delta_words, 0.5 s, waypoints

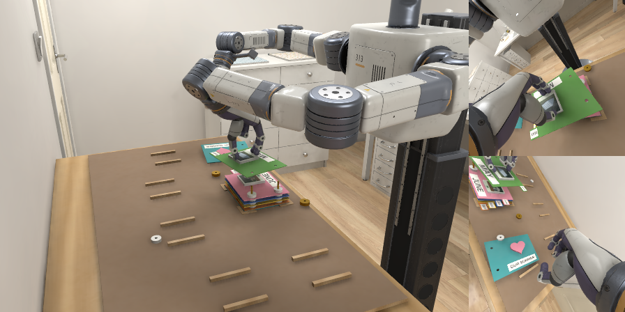R -66 371 1280, -1 100 0, -58 0 -81, 19, tips 17 23 107, 17 71 107, 6 43 74, -10 40 66, -22 39 59. L 22 392 965, 0 100 0, -83 0 -56, 41, tips 15 -20 124, 24 -75 125, 6 -77 125, -10 -43 56, -22 -42 51. Base. Camera 518, -1 39 92, 100 2 0

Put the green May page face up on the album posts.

R right 0 tipaway 0 open 1t500500500i500500500m500500500r500500500l500500500 L right 6 down 14 away 32 cw 14 close 15t501488498i500505499m500508498r500500500l500500500 B500500500
